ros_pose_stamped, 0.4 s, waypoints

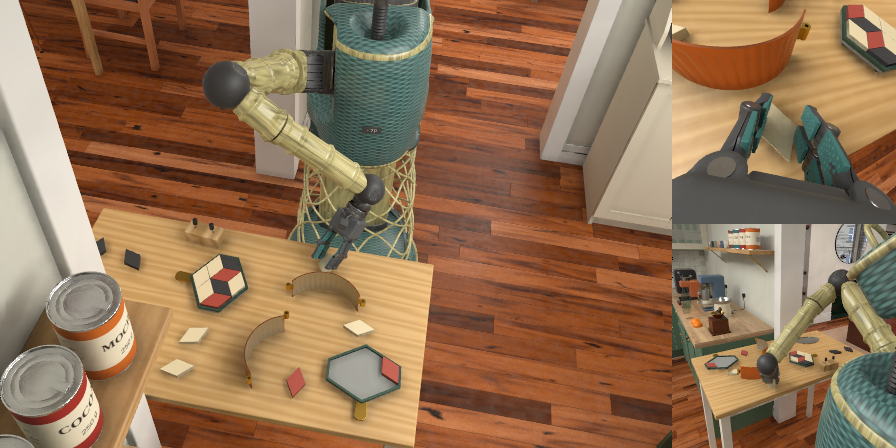R 645 -132 918, 48 -47 -74, -70 -72 1, 41. Camera 1868 -182 2456, -66 4 -75, 0 100 5
pose: {position: {x: 0.6447, y: -0.1321, z: 0.9185}, orientation: {x: 0.865, y: -0.349, z: 0.332, w: 0.139}}
gripper: {position: 0.0408}

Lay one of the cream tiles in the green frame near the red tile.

pose: {position: {x: 0.6588, y: -0.1285, z: 0.9886}, orientation: {x: 0.874, y: -0.323, z: 0.339, w: 0.128}}
gripper: {position: 0.0312}
